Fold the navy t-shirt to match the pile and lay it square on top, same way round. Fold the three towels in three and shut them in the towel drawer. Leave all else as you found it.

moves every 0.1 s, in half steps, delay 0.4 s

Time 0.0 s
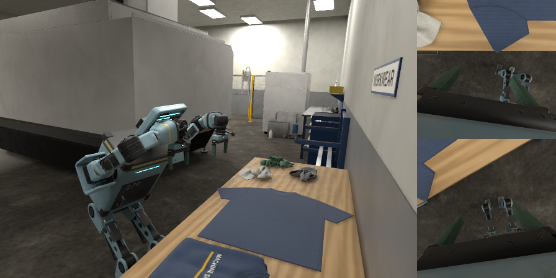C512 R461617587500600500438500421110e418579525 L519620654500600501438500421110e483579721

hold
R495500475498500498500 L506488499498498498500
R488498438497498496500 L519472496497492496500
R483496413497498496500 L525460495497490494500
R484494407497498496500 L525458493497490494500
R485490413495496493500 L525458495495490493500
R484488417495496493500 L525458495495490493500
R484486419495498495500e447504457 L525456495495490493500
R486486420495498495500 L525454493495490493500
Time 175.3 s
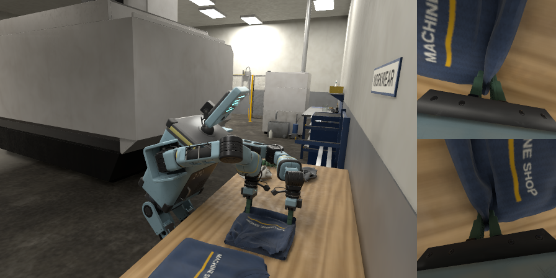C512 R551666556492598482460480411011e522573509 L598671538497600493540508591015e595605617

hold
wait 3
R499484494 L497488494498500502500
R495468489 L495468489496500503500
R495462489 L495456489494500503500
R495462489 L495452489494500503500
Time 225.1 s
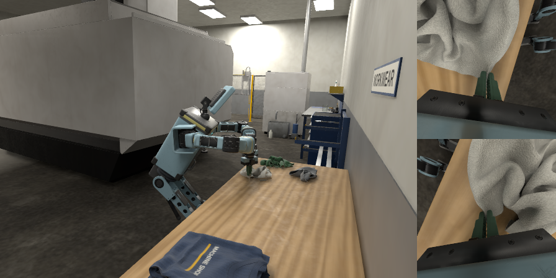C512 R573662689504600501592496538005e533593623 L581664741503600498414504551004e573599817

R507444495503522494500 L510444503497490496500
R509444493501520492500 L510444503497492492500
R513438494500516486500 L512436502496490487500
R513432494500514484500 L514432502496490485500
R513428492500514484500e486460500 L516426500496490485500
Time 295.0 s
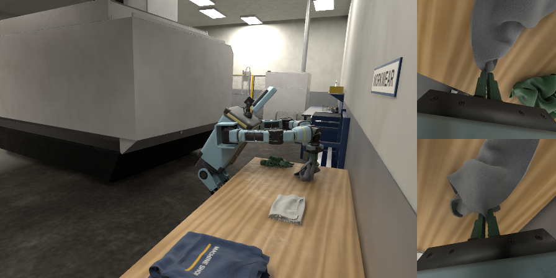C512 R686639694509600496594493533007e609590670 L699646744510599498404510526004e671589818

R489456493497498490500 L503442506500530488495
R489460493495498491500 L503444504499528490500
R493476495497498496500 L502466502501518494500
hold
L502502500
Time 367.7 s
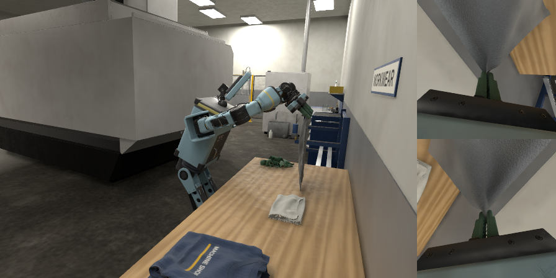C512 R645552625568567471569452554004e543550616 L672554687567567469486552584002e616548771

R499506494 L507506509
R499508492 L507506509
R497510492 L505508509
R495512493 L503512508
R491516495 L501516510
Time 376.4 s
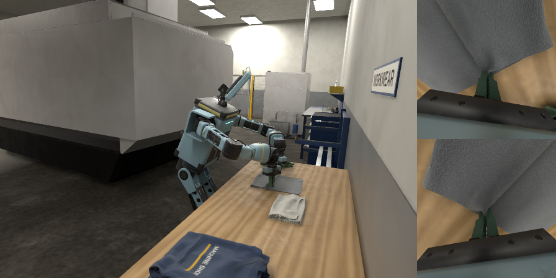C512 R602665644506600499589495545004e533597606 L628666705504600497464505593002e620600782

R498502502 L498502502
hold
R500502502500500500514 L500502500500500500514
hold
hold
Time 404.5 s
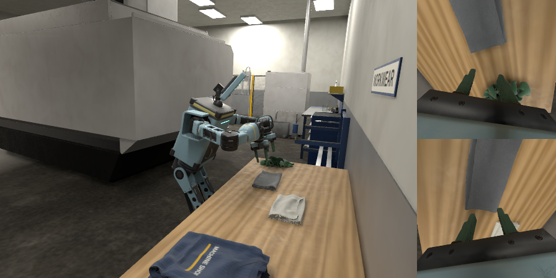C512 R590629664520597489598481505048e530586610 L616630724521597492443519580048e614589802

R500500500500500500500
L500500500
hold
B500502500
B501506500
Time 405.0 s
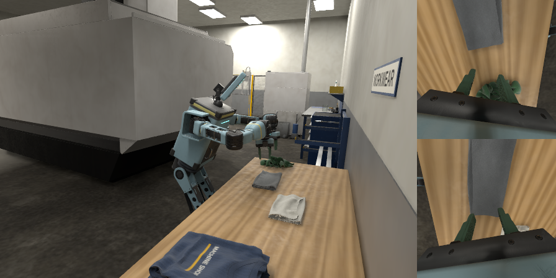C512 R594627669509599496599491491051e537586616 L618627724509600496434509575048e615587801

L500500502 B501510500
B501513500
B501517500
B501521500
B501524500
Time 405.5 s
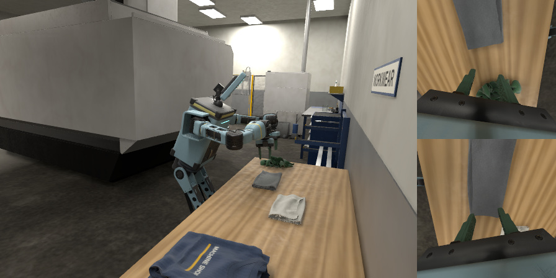C512 R594627670509599496599490492051e537586617 L619626726509599496434509575048e615587802

B502527500
B502530500
B502532500
B502534500
B502535500
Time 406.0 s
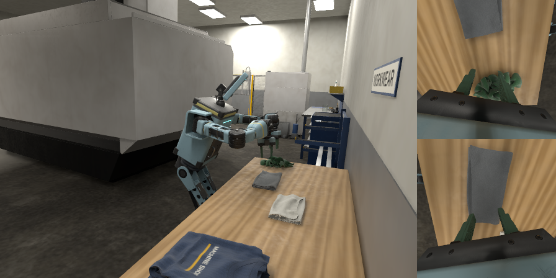C512 R599627680509599496599491492051e542586626 L624626736509599496434509575048e620587811

B502536500
B503538500
B503538500
B502538500
B502538500
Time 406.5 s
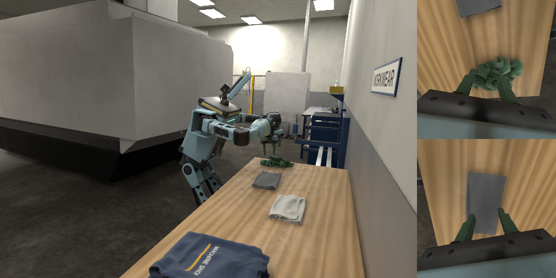C512 R608627696509599496599491492051e550586642 L633627752509599496434509575048e628587827

B502537500
B502535500
B502533500
B502531500
B502529500
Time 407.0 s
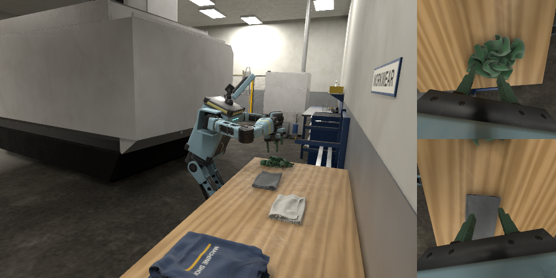C512 R618627715509599496599491492051e560586660 L642626771509599496434509575048e638587845

B502527500
B502524500
B501520500
B501516500
B501513500
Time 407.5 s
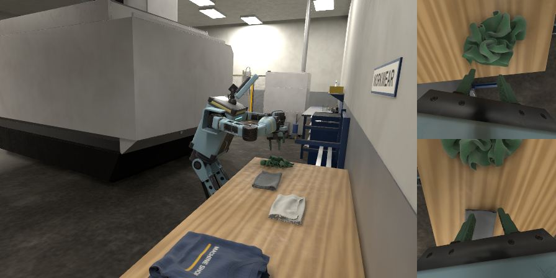C512 R626627730509599496599491492051e568586676 L650627786509599496434509575048e646587861

B501509500
B500505500
hold
hold
hold
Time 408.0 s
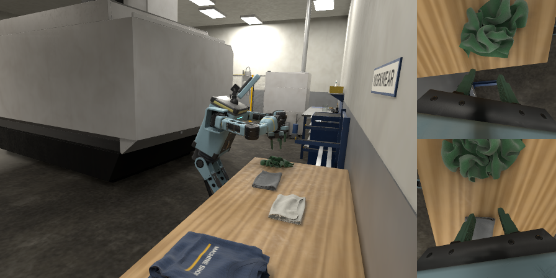C512 R630627739509599496599491492051e573586685 L655627794509599496434509575048e651587871

hold
hold
hold
hold
R510500501500484502500 L494500513500492502503
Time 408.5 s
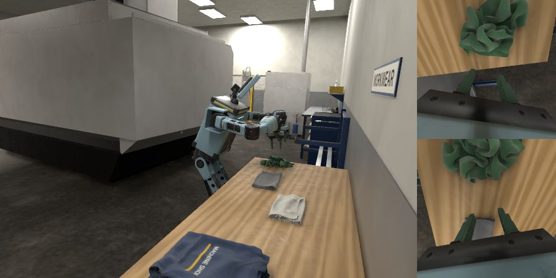C512 R630627739509599496599491492051e573586686 L655627795509599496434509575048e652587872

R520500503499468504497 L486502528500484502500
R523502507499464504500 L486502534501482504500
R523502507499464504500 L486502532501482504500e496492528
R523502507499462504500 L486504530501480504500e496490530
R523502509500462502500 L486504528499480504500
R523504509500462502500 L486506528499482504500
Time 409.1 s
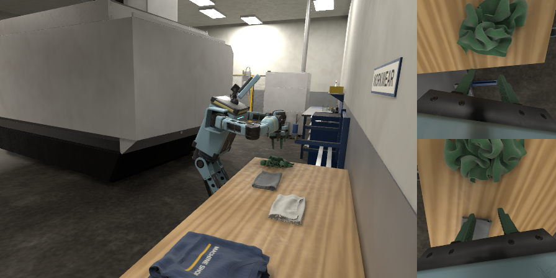C512 R633627739508600497600492504048e575585688 L654627798509600496430509571051e651587874

R525502511499462504497 L485506526501482504500
R525504513499464504500 L487506525501482504500
R524504515499464504500 L487506523501482504500
R522504515501464504500 L487508521501480504500
R522504517502464502500 L488508519499482504503
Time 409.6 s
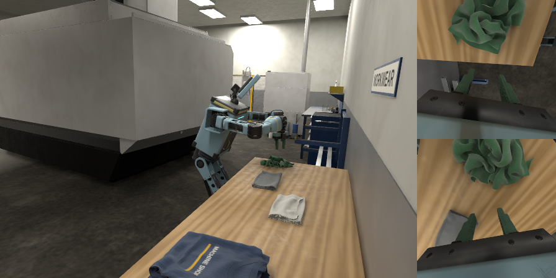C512 R639627742505600499592495539048e579585692 L650628806505600498418506557051e650587882

R522506519500462502500 L490508517499482504500
R522506521498462502500 L488508515501482504500
R523506521498466500500 L489510511502482502500
R525508523499468494500 L491512511500480500500
R527508528499468492500 L491516511500480500500
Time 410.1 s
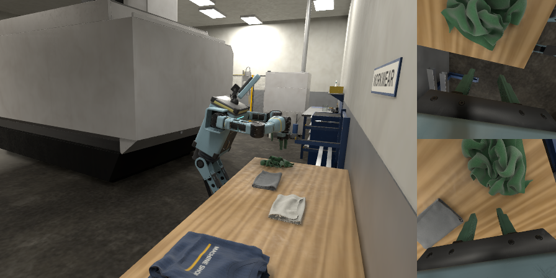C512 R645628746502600501573498568045e584584698 L646629812502600499409502541054e648588887

R528508530497468492500 L489518509500482500500
R532510534497470492500e517492528 L489520509500482500500
R532512534499470490500 L491522509500482500500
R532512534499468490500 L493524509498482500500
R532514536499468492500 L491524507498482500500
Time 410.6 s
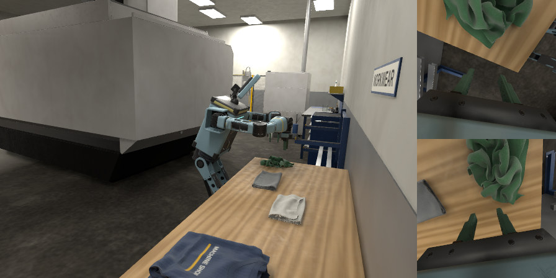C512 R652630752504600500547499588045e589584706 L643632816500600500403500524054e647590891

R532516536497468492500 L491524507500482500500
R530518534497470492500 L493524505500482500500
R528518534499470492500 L495522505500480500500e495504505
R528518534499468492500 L496520503500480500500
R526520530499468490500 L498516502500482500500
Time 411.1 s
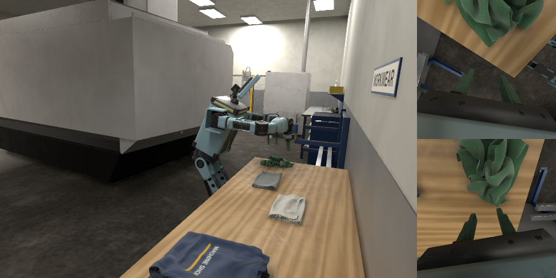C512 R661634762512599500519497598045e594584714 L640639818500600500400500507054e645593893

R523524527499470492500 L498516502500484500500
R521528525499476494500 L500512502500490500500
R518532520500484498500 L500510502
R516540520500488500500 L500510500
R516544518500488500500 L500508498
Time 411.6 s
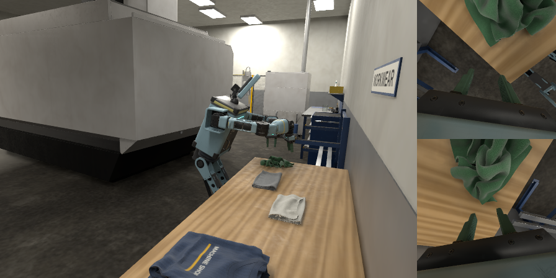C512 R669639771519598503488499599045e597587722 L639644819500600500401500489054e644595895

R514550518500486498500 L500506500
R510548515500488498500 L500506500
R505532509500494500500
R504510502500498500500
hold
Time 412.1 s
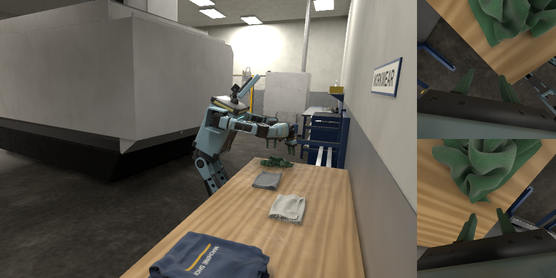C512 R674649777520598506472500596045e598592731 L638647819500600500401500485054e644597895

hold
R500518498500496500496
R500536498500494500493
R500542500500492500500
R500536500500492500500
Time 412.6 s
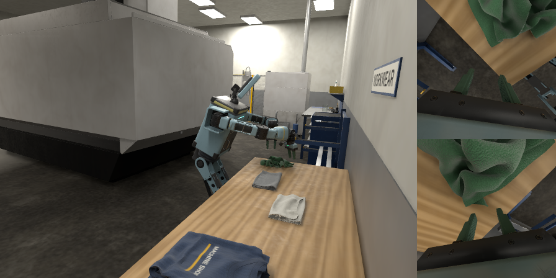C512 R675655779520598508466500594045e598595735 L638648819500600500401500485054e644597895

R498532498
R500528498
R500524500
R500520500
R500512500
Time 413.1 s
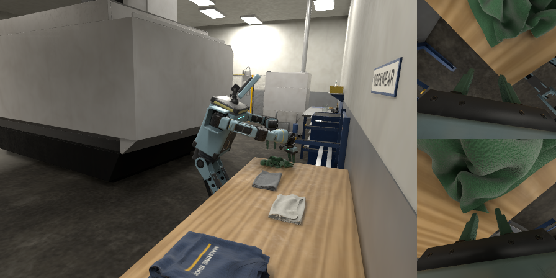C512 R675664779520598509461500592038e598599737 L638648819500600500401500485054e644597895

hold
hold
hold
R498510500502500500494
R498508500502500500490
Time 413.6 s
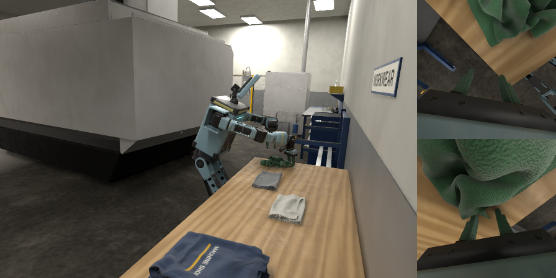C512 R675668778520598509461500592038e597601739 L638648819500600500401500485054e644597895

hold
R498508502502500502495
hold
R498510504502500500494
hold
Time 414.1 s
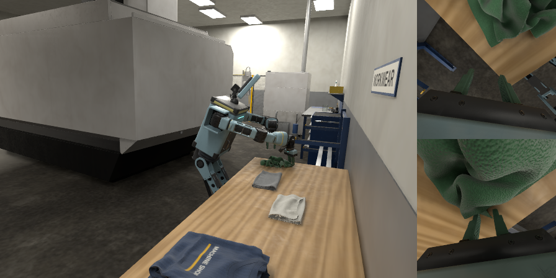C512 R675668778521598508461501592028e597601738 L638648819500600500401500485054e644597895

R498510504502500502495
hold
R498510504502500502493
R498510504502500500493
hold
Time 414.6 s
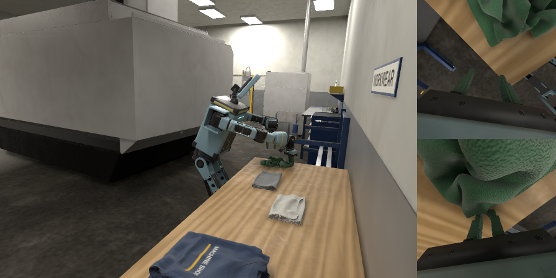C512 R675668778521597508461501592014e597601738 L638648819500600500401500485054e644597895

hold
hold
hold
hold
hold
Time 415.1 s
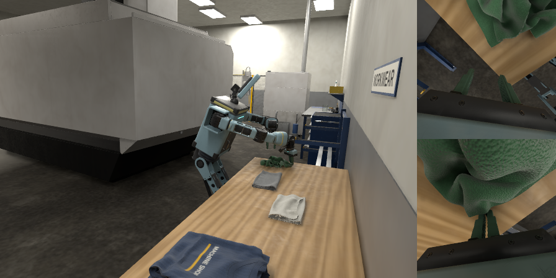C512 R675668778521597509461500592006e597601738 L638648819500600500401500485054e644597895

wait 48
R506504501504512501500
R514498500506526499500
R519496496506532499500 L502502498
R519492494506532499500e505488509 L501502496
R519490492506532497500 L501502496
R517488490506530497500 L501502496
R513490490508530497500 L501504494
R512492487508530497500 L501506494500498500500
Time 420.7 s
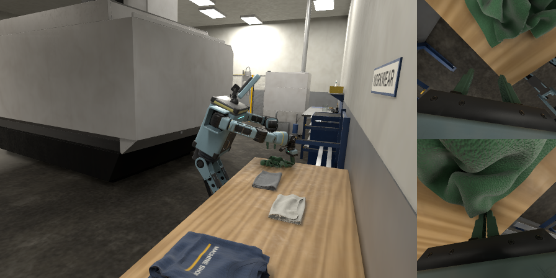C512 R678667778523597508478497598005e597601740 L639648819500600500401500485054e644597895

R510494485508530497500 L501506490
R508494483508530497500 L502506488
R507494481506530497500 L502508486
R507496481506530497500 L502510486500498500500
R505494480508530497500 L500510484
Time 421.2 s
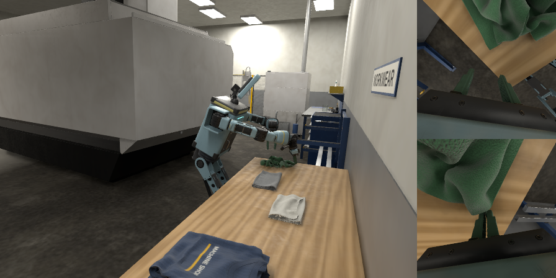C512 R682664775528596508507490599005e598599739 L639649818500600500401500484054e644598894

R503494480508530499500 L500510484
R502494482508530499500 L502510484
R500496484508530497500 L502512484
R498496486508530499500 L502512484
R498494486510530501500 L502514486500498500500
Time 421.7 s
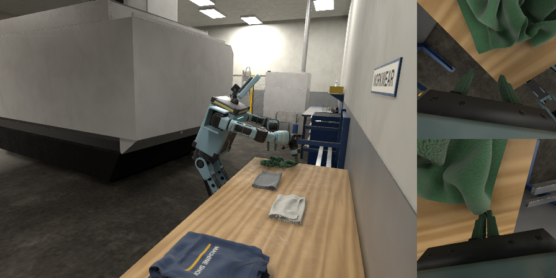C512 R684663769532594506534482592005e597600734 L639651814500600500401500483054e645600890

R498494486510530501500 L502514486
R498494486510530501500e498494488 L500516484
R498494488510530501500 L502518484
R498492488510530501500 L502518484
R494496487510530501500 L500520484
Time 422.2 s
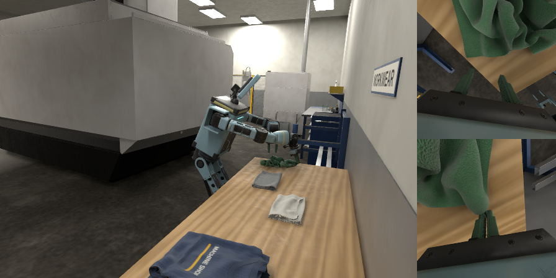C512 R684661765534594505559475577005e596600730 L640655810500600501402500482054e646602885

R496494487508528501500 L500520482
R494494487508528501500 L500522482
R493494489510528501500 L502520484498498500500
R495496493506518501500 L501512490
L500504498500500500500
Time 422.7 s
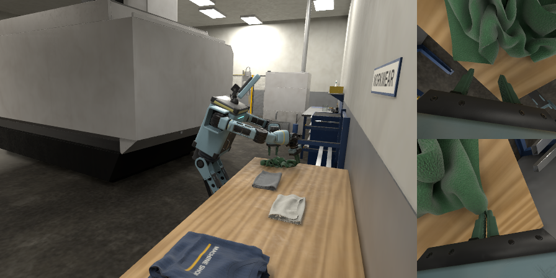C512 R683659761534594504578469554005e595600726 L640660805500600501402500482054e646604881

R500500500
hold
hold
L521496509500514500500
L540494517500528500500
L546494518500532500500
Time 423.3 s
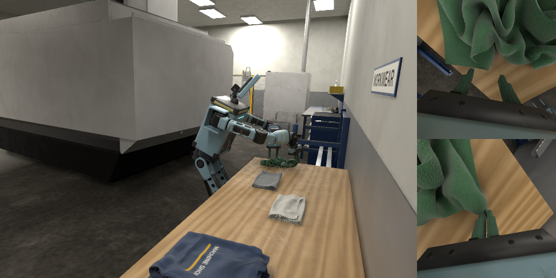C512 R682658759534594503586468540005e594600724 L640663803500600500402500482054e646607878

L545496514500532500500
L543496508502534500500
L540500505502534500500e506482501
L536504501500534500500
L534508498500536500500
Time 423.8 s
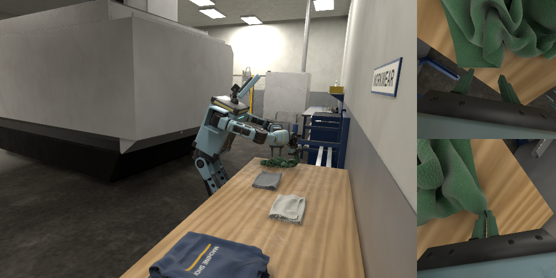C512 R682658760534594503586468540005e594600724 L648662806500600500400500501054e646604881

L533516494500536500500
L529520492500534500500
L517514494500522500500
L506504499
hold
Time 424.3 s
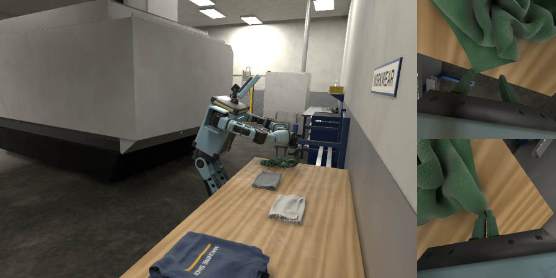C512 R682658760534594503586468540005e594600724 L659663806500600500406500534054e647601881

hold
L502512500
L504524501
L504528499
L504522499
L502516498
